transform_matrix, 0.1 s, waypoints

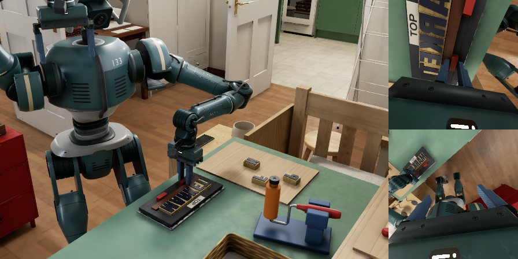R 318 -126 1329, 0 0 -100, 0 -100 0, 110. L 340 194 879, 2 -2 -100, -91 -41 -1, 21. Base. Camera 1369 -326 1627, -79 42 -44, 47 88 1
right matrix: 1.000 0.000 0.000 0.318 0.000 -1.000 0.001 -0.126 0.000 -0.001 -1.000 1.329; gripper: 0.110
left matrix: 0.409 -0.912 0.019 0.340 -0.912 -0.410 -0.016 0.194 0.022 -0.011 -1.000 0.879; gripper: 0.021
base: 0.000 0.000 0.000

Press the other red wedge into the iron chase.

right matrix: 1.000 0.000 0.000 0.317 0.000 -1.000 0.001 -0.126 0.000 -0.001 -1.000 1.329
left matrix: 0.398 -0.917 0.018 0.340 -0.917 -0.398 -0.008 0.194 0.014 -0.013 -1.000 0.901
